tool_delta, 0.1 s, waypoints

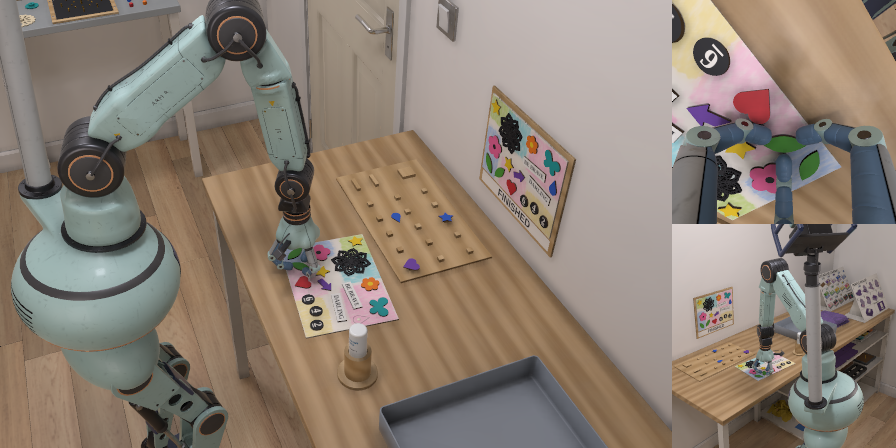R -91 1162 1211, 0 100 0, -60 0 80, 30, tips 0 -23 133, 20 11 133, -20 12 132. Base. Camera 1968, -1 65 76, 100 1 0

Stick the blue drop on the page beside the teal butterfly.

R481500475500500500501t500500500i500500500m500500500 B500500500
